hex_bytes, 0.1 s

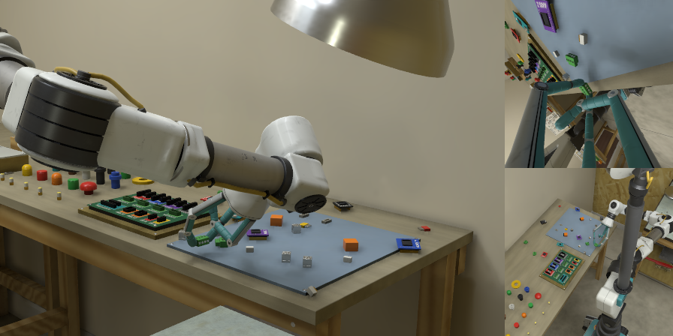R -78 392 1132, -48 71 52, -40 35 -85, 41, tips 0 -17 199, -38 -22 123, -16 11 200. Base. Camera 418, 0 22 98, 100 -2 0

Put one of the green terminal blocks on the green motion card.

7F47F380D7F380681DD91800800800800800800800800800800800800
